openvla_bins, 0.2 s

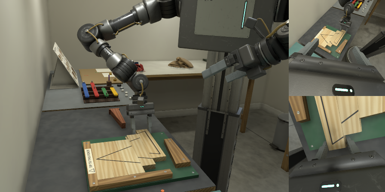R -11 151 1040, 7 100 0, -95 6 -29, 57. L 207 -55 683, -64 36 68, 74 4 67, 110. Base. Camera 1361, 4 -95 -32

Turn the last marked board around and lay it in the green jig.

128 128 128 128 129 128 110 128 128 128 128 128 128 255 128 128 128
